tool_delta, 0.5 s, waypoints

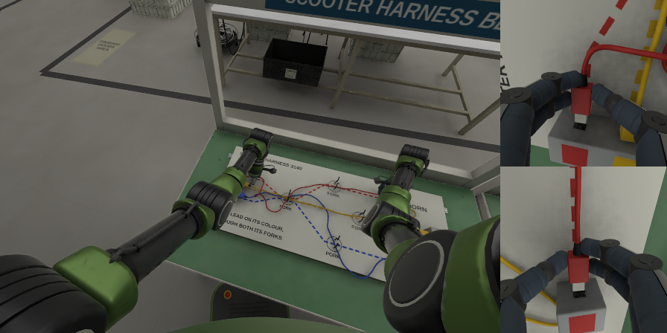R 575 845 396, 8 99 14, 19 -16 97, 12, tips 0 -22 144, 12 5 145, -12 9 146. L 27 844 487, 5 98 20, -34 21 -92, 11, tips 0 14 144, 12 -11 146, -12 -17 146. Base. Camera 901, 0 84 54, 100 0 0

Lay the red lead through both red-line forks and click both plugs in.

R487500501500501500488t500519492i500488493m500484493 L488499500502502500489t500481491i500516493m500516493 B500500500
